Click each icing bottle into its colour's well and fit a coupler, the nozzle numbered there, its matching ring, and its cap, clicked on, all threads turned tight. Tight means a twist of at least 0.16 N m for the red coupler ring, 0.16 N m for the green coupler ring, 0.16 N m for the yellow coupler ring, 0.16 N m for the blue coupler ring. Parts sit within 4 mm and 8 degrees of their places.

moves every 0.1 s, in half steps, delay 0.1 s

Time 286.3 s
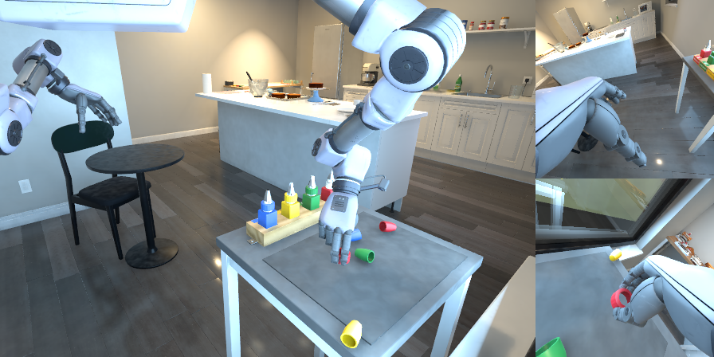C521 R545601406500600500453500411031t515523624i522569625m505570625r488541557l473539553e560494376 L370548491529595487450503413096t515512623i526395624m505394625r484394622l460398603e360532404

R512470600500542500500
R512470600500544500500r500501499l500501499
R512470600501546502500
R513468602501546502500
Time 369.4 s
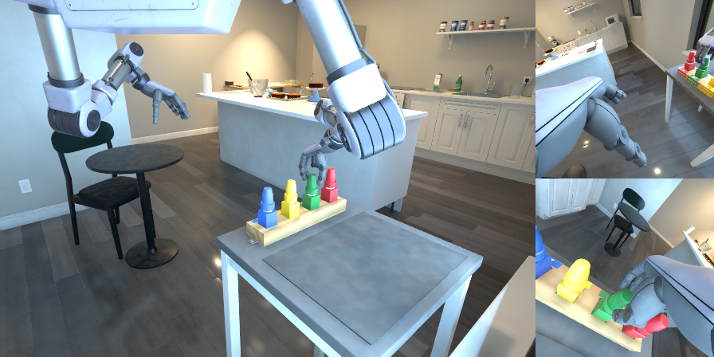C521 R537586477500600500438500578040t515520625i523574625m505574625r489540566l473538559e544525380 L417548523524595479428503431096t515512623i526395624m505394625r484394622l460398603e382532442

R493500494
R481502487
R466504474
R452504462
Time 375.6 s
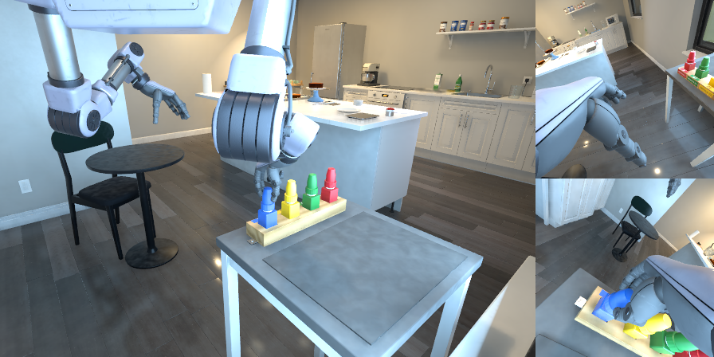C521 R501588449500600500438500578028t515525625i522569625m505568626r489540566l473538559e495520358 L417548523524595479428503431096t515512623i526395624m505394625r484394622l460398603e382532442

Rt500502500i500499500m500498499
Rt500503498i500499499m500498498r500500499l500500499
Rr500500498l500500498
R500496500t500503499r500500497
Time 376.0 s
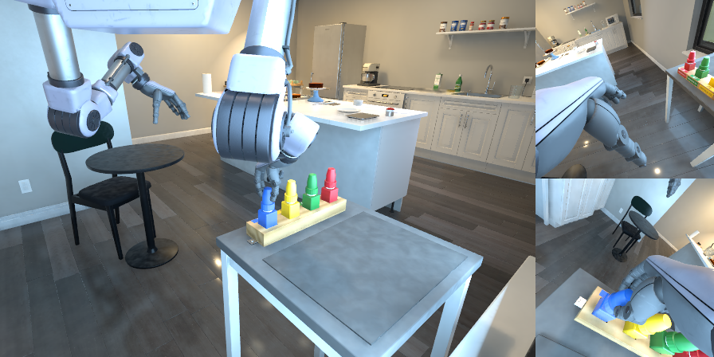C521 R501588449500600500438500578027t515526624i522568625m505567626r489540565l473538558e495520358 L417548523524595479428503431096t515512623i526395624m505394625r484394622l460398603e382532442

R500492500l500500498
R500490500500502500500
hold
hold
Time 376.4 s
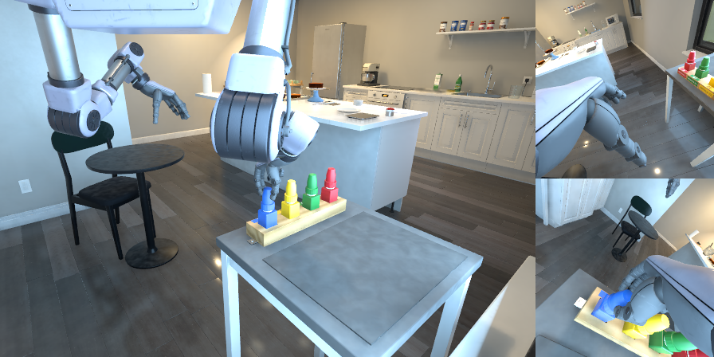C521 R501586449500600500438500579026t515527624i522568625m505567625r489540563l473538557e494520357 L417548523524595479428503431096t515512623i526395624m505394625r484394622l460398603e382532442

Rr500501499
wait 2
Rt500501500i500499500m500499500
R499498498t501500500i500501500m500500501r500499501
Rt500499500m500501500
Ri500501500
Rt500498500i500501500m500501499
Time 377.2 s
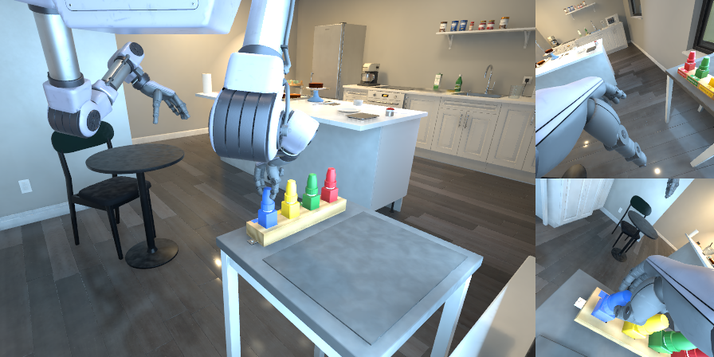C521 R501586449500600500438500579028t515526624i522569625m505569625r489540563l473538557e494520357 L417548523524595479428503431096t515512623i526395624m505394625r484394622l460398603e382532442

Rt500498500i500502500m500501500
Rt500494500i500505500m500505500
Rt500491500i501509500m500508500r500500501l500500501
Rt500489500i501511500m500511500r500500502l500500502
Rt500489500i501511500m500511500r500500503
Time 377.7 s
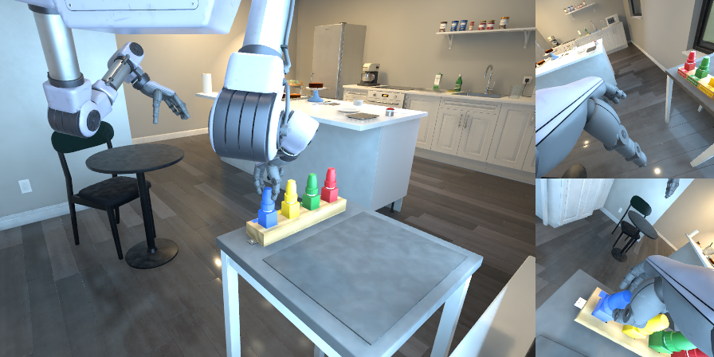C521 R501586449500600500438500579045t515517624i523578625m505577626r489540564l473538557e494520357 L417548523524595479428503431096t515512623i526395624m505394625r484394622l460398603e382532442

Rt500492500l500500502
Ri500503500
hold
hold
hold
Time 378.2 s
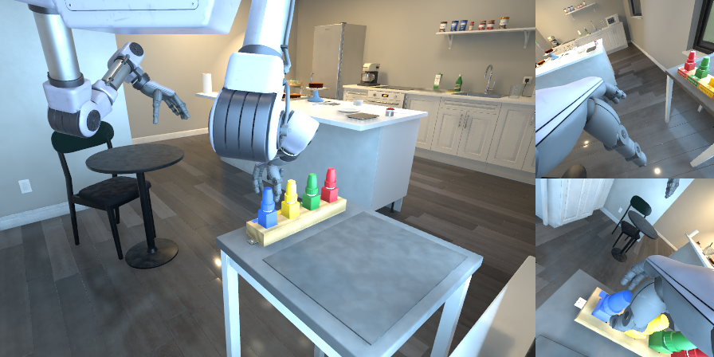C521 R501586449500600500438500579060t515509624i524584625m505584625r489540566l473538559e494520357 L417548523524595479428503431096t515512623i526395624m505394625r484394622l460398603e382532442

hold
R500492500
R500476500
R506466504
R512468508
R524468520
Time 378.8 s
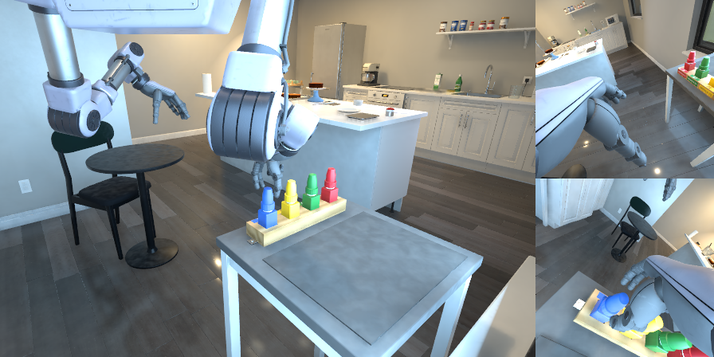C521 R502581449500600500438500579060t515509624i524584625m505584625r489540566l473538559e495520357 L417548522524595479428503431096t515512623i526395624m505394625r484394622l460398603e382532442

R538468531
R555468543
R568470553
R573472559
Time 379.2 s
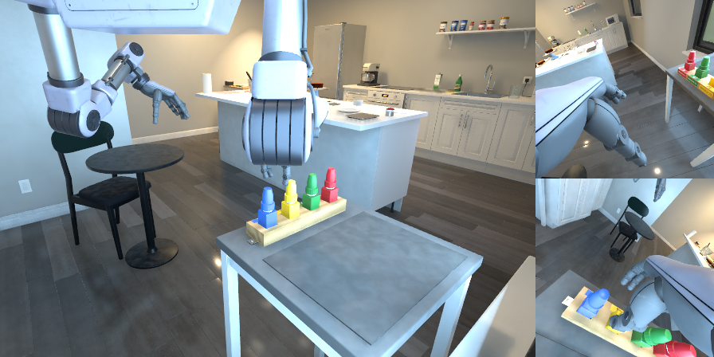C521 R511575456500600500438500579060t515509624i524584625m505584625r489540566l473538559e517524361 L417548522524595479428503431096t515512623i526395624m505394625r484394622l460398603e382532442

R571474556
R561478547
R544484535
R524492520
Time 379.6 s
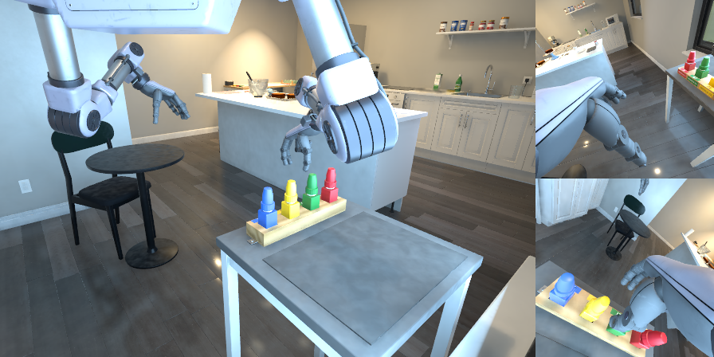C521 R525570467500600500438500579060t515509624i524584625m505584625r489540566l473538559e542521370 L417548523524595479428504431096t515512623i526395624m505394625r484394622l460398603e382532442

R510496508
hold
hold
hold
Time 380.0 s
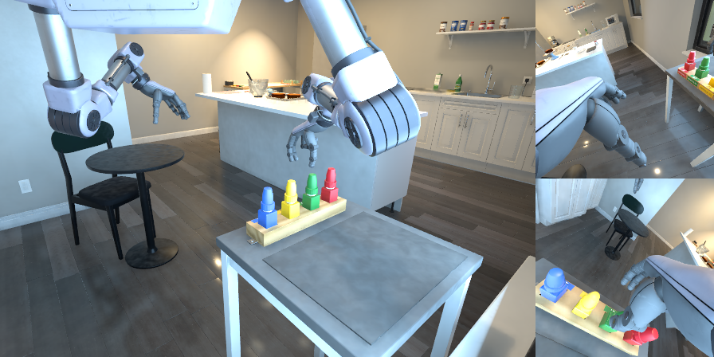C521 R527569469500600500438500579060t515509624i524584625m505584625r489540566l473538559e545520371 L417548522524595479428503431096t515512623i526395624m505394625r484394622l460398603e382532442

hold
hold
hold
hold
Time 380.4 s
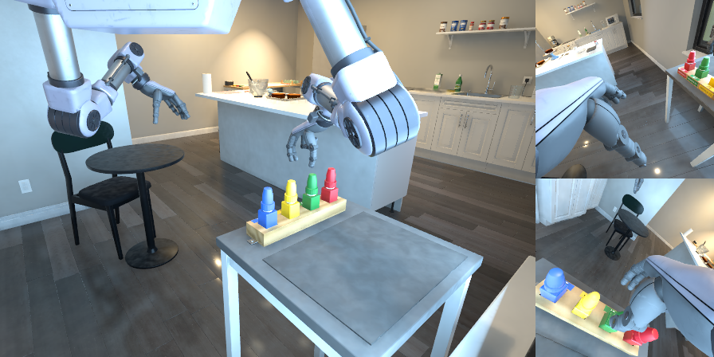C521 R527569469500600500438500579060t515509624i524584625m505584625r489540566l473538559e544520371 L417548523524595479428503431096t515512623i526395624m505394625r484394622l460398603e382532442

hold
hold
hold
hold
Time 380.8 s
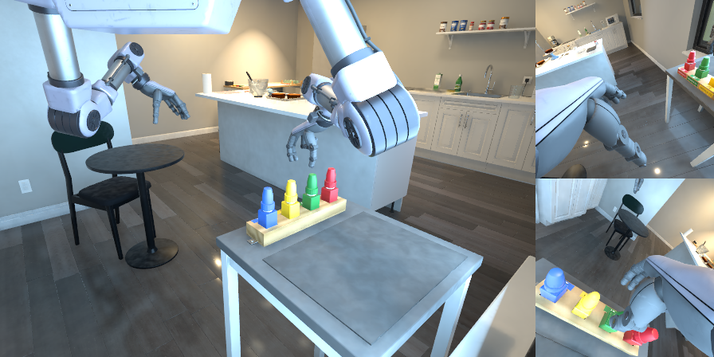C521 R527569469500600500438500579060t515509624i524584625m505584625r489540566l473538559e544520371 L417548523524595479428503431096t515512623i526395624m505394625r484394622l460398603e382532442

done
